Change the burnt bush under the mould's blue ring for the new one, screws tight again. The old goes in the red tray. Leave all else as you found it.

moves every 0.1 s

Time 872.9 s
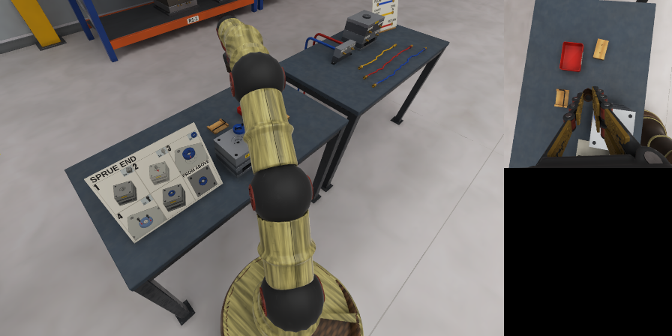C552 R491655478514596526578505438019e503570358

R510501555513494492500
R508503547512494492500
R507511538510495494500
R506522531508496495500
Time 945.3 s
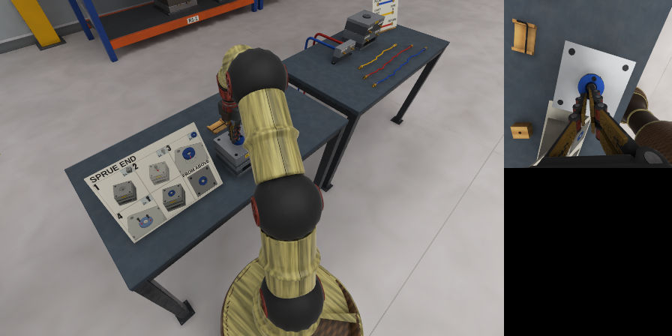C552 R481686436500600501582500442005e502563347

R500498499500557500500
R500498498500558500500
R500498498500559501500
R500498498500559501500
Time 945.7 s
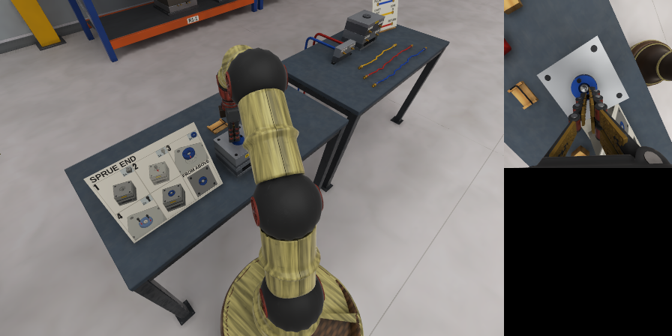C552 R481686436500600501513501401005e502563347

R500498498500559501500
R500498498500559501500
R500498498500559501500
R500498498500559501500
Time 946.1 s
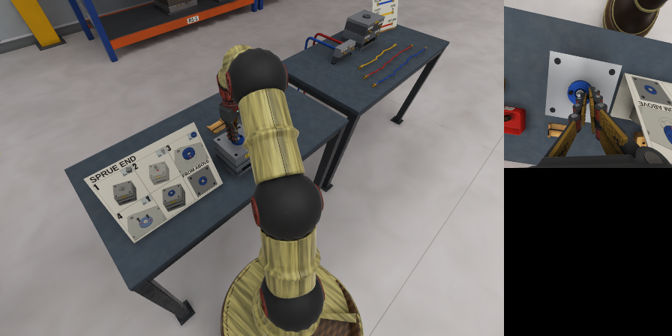C552 R481686436500600501443501418005e502563347

R500498498500558501500
R500498498500558501500
R499498498500559501500
R499498498501559501500
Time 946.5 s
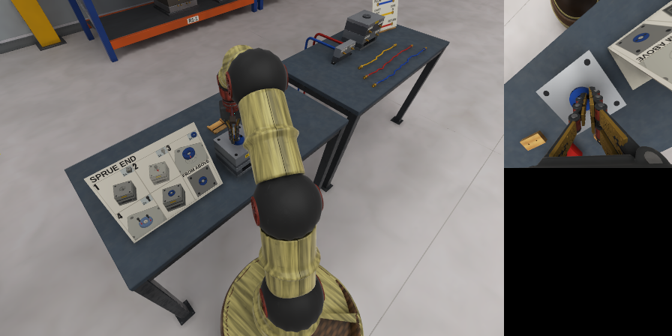C552 R481686436501600500400501497005e502564347

R499498498501559501500
R499498498501559501500
R499498498500559501500
R499498498500558501500
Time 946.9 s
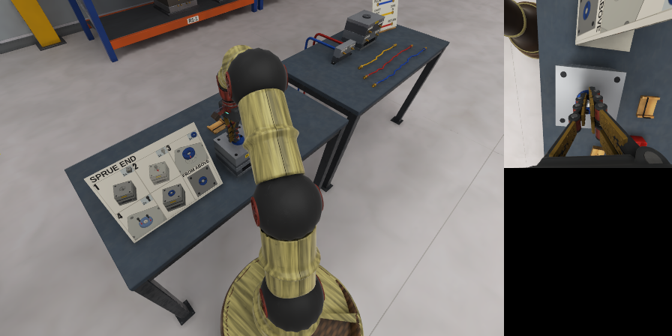C552 R481686436501600500431501572005e502563347

R499498498501558501500
R499498498501559501500
R499498499501559501500
R499498499501559501500
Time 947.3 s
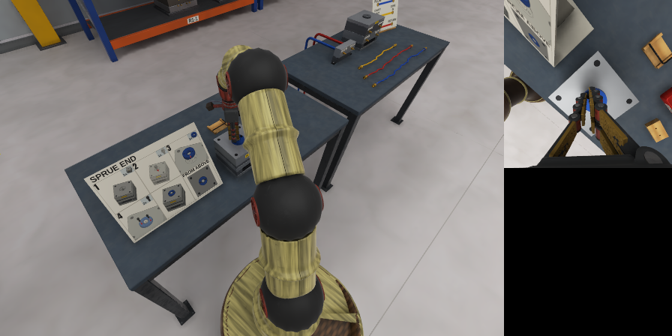C552 R481686436501600500507500600005e502563347

R499498499501559501500
R499498499501555501500
R499498499500535501500
R500498499500514501500
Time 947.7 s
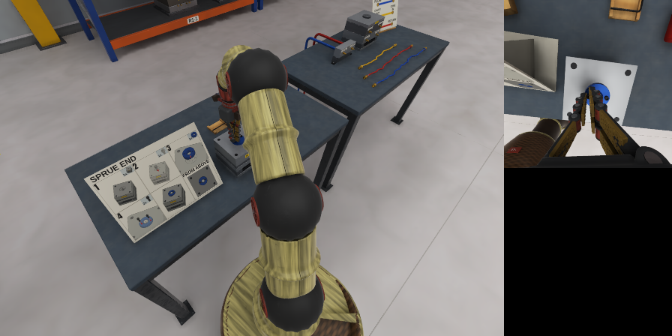C552 R481686436500600500562500578005e502563347

hold
hold
R500498499501500500510
hold
hold
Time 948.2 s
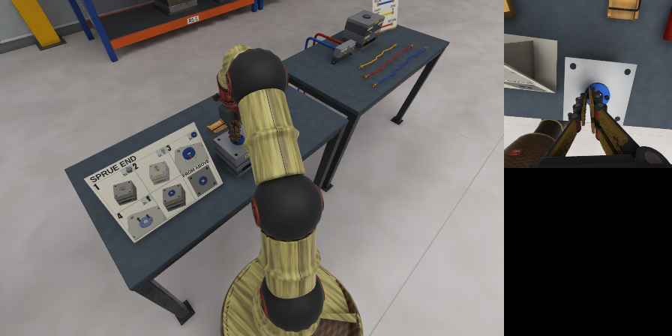C552 R481686436500600501564500577005e502563347

R500498499500500500500
hold
R500499498
R500498498500496500500
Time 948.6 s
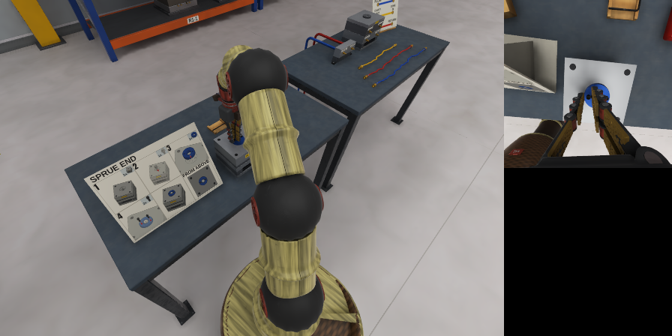C552 R481687436500600500564500576016e502563347

R500497497500477500500
R501496498500455499500
R501496498500444499500
R501497499500441500500
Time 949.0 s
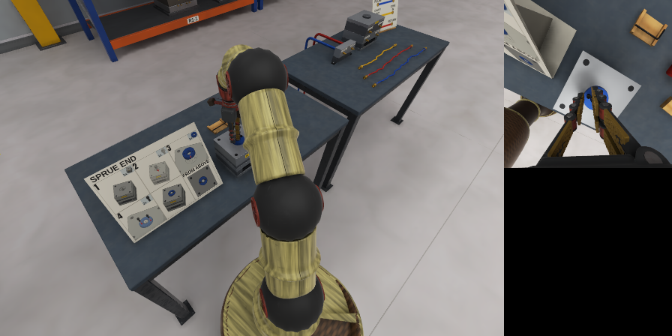C552 R481686436501600500518500598016e502563347

R501497499500441500500
R501498499500441500500
R500498498500441499500
R500498498500441499500
